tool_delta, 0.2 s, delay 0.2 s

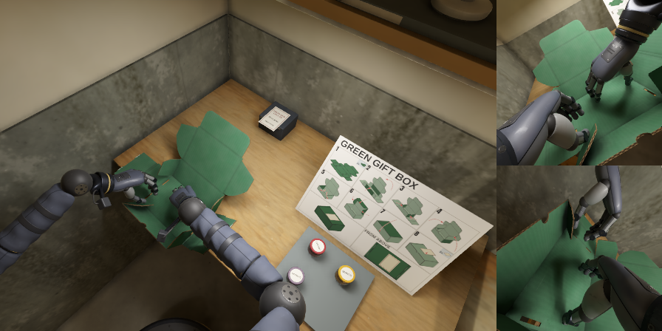R -176 847 393, 15 98 16, -69 -2 73, 88, tips 15 -4 124, 21 99 126, 3 98 125, -13 99 122, -27 98 106. L -304 811 421, 25 97 -5, -70 14 -70, 28, tips 16 -27 124, 21 -69 126, 4 -69 125, -12 -69 122, -28 -71 109. Base. Camera 1714, 3 83 56, 100 -3 0

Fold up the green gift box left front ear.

R500497509499500501498t505501501i500499499m500499500r500500500l500501500 L506507512488499496501t501501501i500500500l500500500 B500500500
